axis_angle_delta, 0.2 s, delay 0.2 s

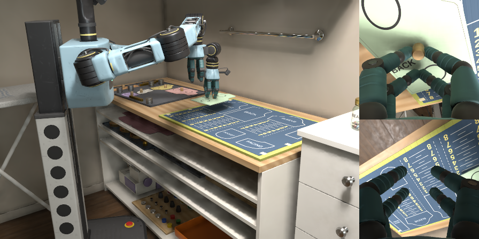R 464 1 227, 0 0 -100, 5 100 0, 32, tips 19 -24 131, 19 24 131, -19 24 131, -19 -24 131. L 584 231 87, -6 0 -100, 0 -100 0, 12, tips 19 13 131, 19 -15 131, -19 -6 128, -19 6 128. Base. Camera 177 -1397 506, 14 94 -31, 99 -16 -4

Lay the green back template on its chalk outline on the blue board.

right position: 0.0 0.0 0.0; rotation: -0.13 0.09 -0.99 0.1; gripper: 3.2; thumb: 0.0 0.0 0.0; index: 0.0 0.0 0.0; middle: 0.0 0.0 0.0; ring: 0.0 0.0 0.0
left position: 0.0 0.0 0.0; gripper: 0.0; thumb: 0.0 -1.4 -0.5; index: 0.0 2.3 -1.1; middle: 0.0 1.1 -0.6; ring: 0.0 -1.1 -0.6
base: 8.4 -4.0 -2.9
